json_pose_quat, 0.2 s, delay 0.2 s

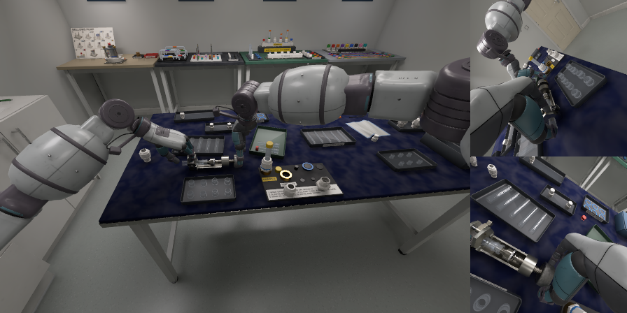R 796 -32 35, -42 0 -91, 91 1 -42, 35, tips 21 19 153, 21 95 154, 9 54 91. L 770 180 60, 27 -12 -96, -1 99 -13, 17, tips 21 -32 153, 23 -85 154, 9 -55 93. Base. Head -1 40. Camera 252 -3 505, 76 -2 -64, -2 -100 0
{"right": {"position": [0.796, -0.032, 0.035], "rotation": [0.152, -0.689, -0.693, 0.149], "gripper": 0.035, "thumb": [0.021, 0.019, 0.153], "index": [0.021, 0.095, 0.154], "middle": [0.009, 0.054, 0.091]}, "left": {"position": [0.770, 0.180, 0.060], "rotation": [0.136, -0.013, 0.989, -0.063], "gripper": 0.017, "thumb": [0.021, -0.032, 0.153], "index": [0.023, -0.085, 0.154], "middle": [0.009, -0.055, 0.093]}, "base": [0.000, 0.000, 0.000], "head": [-0.023, 0.703]}

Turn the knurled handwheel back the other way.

{"right": {"position": [0.795, -0.032, 0.029], "rotation": [0.162, -0.687, -0.689, 0.163], "gripper": 0.034, "thumb": [0.021, 0.020, 0.153], "index": [0.021, 0.094, 0.154], "middle": [0.009, 0.055, 0.093]}, "left": {"position": [0.771, 0.183, 0.039], "rotation": [0.129, -0.010, 0.991, -0.043], "gripper": 0.015, "thumb": [0.021, -0.031, 0.153], "index": [0.025, -0.081, 0.155]}, "head": [-0.026, 0.704]}
